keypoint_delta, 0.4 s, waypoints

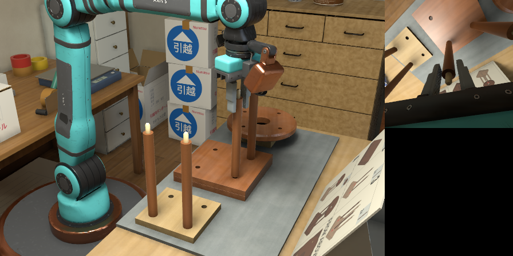R 101 418 961, 0 100 0, 78 0 62, 30. Camera 659, 0 45 90, 100 1 0

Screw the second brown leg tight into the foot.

R500500499549500484452499520
